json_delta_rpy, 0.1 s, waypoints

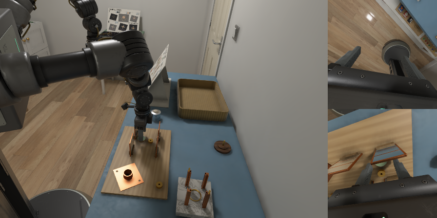R 533 -67 44, 1 0 -100, 50 87 0, 56. L 412 364 233, 0 0 -100, 0 -100 0, 110. Base. Camera 307 -737 667, 36 74 -56, 92 -40 7

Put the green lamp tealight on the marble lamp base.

{"right": {"position": {"x": -0.9, "y": -0.9, "z": -15.8}, "rotation": {"roll": -0.1, "pitch": 0.1, "yaw": 0.0}}, "left": {"position": {"x": 0.4, "y": 0.8, "z": -0.5}}, "base": {"forward": 0.3, "left": 0.0, "turn_left": 0.1}}
